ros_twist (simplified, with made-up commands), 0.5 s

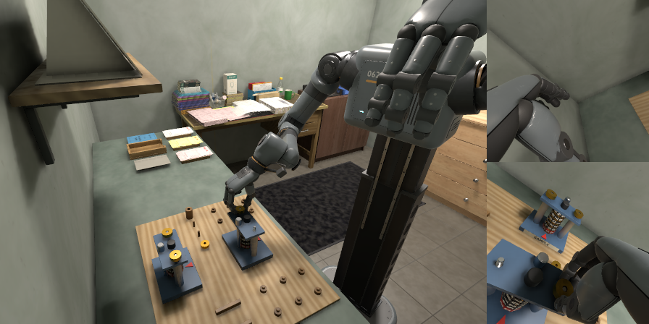R 489 -231 142, 2 1 -100, 93 -38 1, 18, tips 16 27 123, 25 63 125, 6 58 124, -14 43 56. L 578 179 586, 0 0 -100, -100 -1 0, 96, tips 17 13 122, 29 -106 123, 6 -107 125, -18 -107 121. Base. Camera 917 281 674, -57 -66 -48, -76 65 1

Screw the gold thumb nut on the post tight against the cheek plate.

right_twist: {linear: {x: -0.002, y: -0.001, z: 0.000}, angular: {x: 0.00, y: 0.01, z: -0.73}}
right_gripper: {position: 0.003}
right_thumb: {thumb_x: 0.002, thumb_y: 0.005, thumb_z: -0.006}
right_index: {index_x: 0.000, index_y: -0.004, index_z: -0.002}
right_middle: {middle_x: 0.000, middle_y: -0.002, middle_z: -0.002}
right_ring: {ring_x: 0.000, ring_y: 0.000, ring_z: 0.000}
left_twist: {linear: {x: 0.000, y: 0.000, z: 0.000}, angular: {x: 0.00, y: 0.00, z: 0.00}}
left_gripper: {position: 0.096}
left_thumb: {thumb_x: 0.000, thumb_y: 0.000, thumb_z: 0.000}
left_index: {index_x: 0.000, index_y: 0.000, index_z: 0.000}
left_middle: {middle_x: 0.000, middle_y: 0.000, middle_z: 0.000}
left_ring: {ring_x: 0.000, ring_y: 0.000, ring_z: 0.000}
cmd_vel: {linear: {x: 0.000, y: 0.000}, angular: {z: 0.000}}
